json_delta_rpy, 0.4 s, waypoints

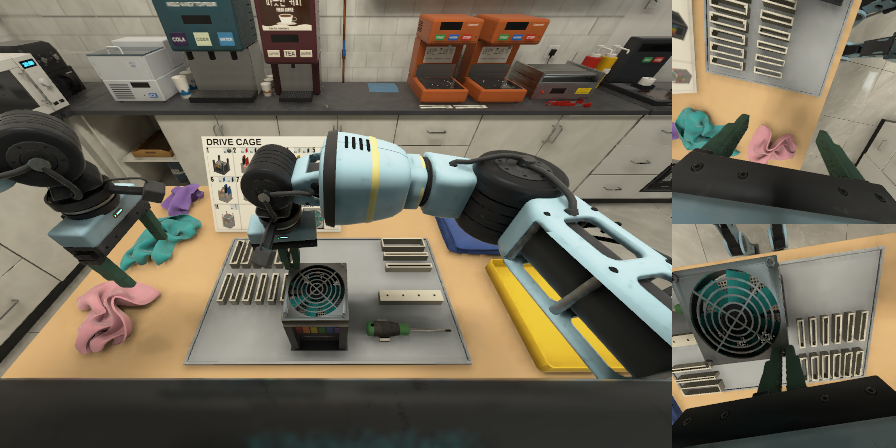R 392 91 188, 0 0 -100, -10 100 0, 7. L 366 347 244, 0 1 -100, -100 1 0, 93. Base. Head 0 46. Camera 116 0 587, 69 0 -72, 0 -100 0

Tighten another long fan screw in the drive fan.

{"right": {"position": {"x": 0.2, "y": 0.2, "z": 0.5}, "rotation": {"roll": 0.3, "pitch": 0.1, "yaw": -52.1}, "grip": 0.00}, "left": {"position": {"x": 0.1, "y": -0.1, "z": 0.0}}, "base": {"forward": -0.3, "left": -0.3, "turn_left": 0.0}, "head": {"pan": 0.1, "tilt": 0.0}}
